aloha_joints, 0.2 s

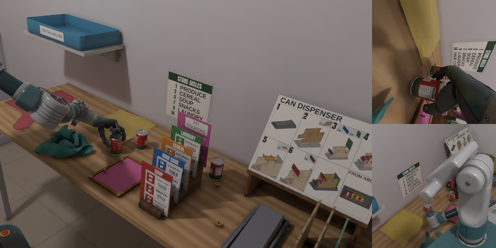R joints 47 42 -84 88 -2 -72 47, 577 -265 57, 13 -69 -71, 98 20 -1, 73, tips 15 3 125, 24 90 125, 6 90 125, -9 40 63, -21 39 58. Torso joints 828. Base. Camera -95 -1371 861, 63 62 -47, 74 -67 10
[0.813, 0.724, -1.469, 1.535, -0.042, -1.258, 0.828, 0.76, 0.015, 0.003, 0.125, 0.024, 0.090, 0.125, 0.006, 0.090, 0.125, -0.009, 0.040, 0.063, -0.021, 0.039, 0.058, 0.828, 0.000, 0.000, 0.000]

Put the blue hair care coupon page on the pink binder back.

[0.813, 0.725, -1.469, 1.540, -0.041, -1.263, 0.827, 0.76, 0.015, 0.003, 0.125, 0.024, 0.091, 0.125, 0.006, 0.091, 0.125, -0.009, 0.040, 0.065, -0.021, 0.040, 0.059, 0.828, 0.000, 0.000, 0.000]
